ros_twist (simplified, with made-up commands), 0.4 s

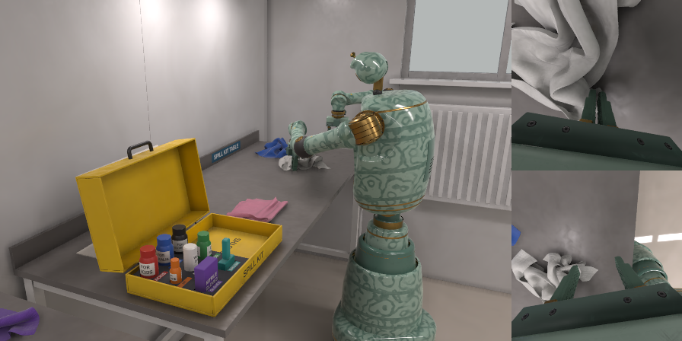R 342 -352 135, 1 0 -100, -99 -16 -1, 65. L 499 -151 17, 11 -13 -99, -66 73 -17, 6. Base. Camera -252 1864 667, 41 -86 -30, -90 -43 -1

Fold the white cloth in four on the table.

right_twist: {linear: {x: 0.000, y: 0.000, z: 0.000}, angular: {x: 0.00, y: 0.00, z: 0.00}}
right_gripper: {position: 0.065}
left_twist: {linear: {x: 0.004, y: -0.003, z: -0.002}, angular: {x: 0.00, y: 0.00, z: 0.01}}
left_gripper: {position: 0.001}
cmd_vel: {linear: {x: 0.000, y: 0.000}, angular: {z: 0.000}}
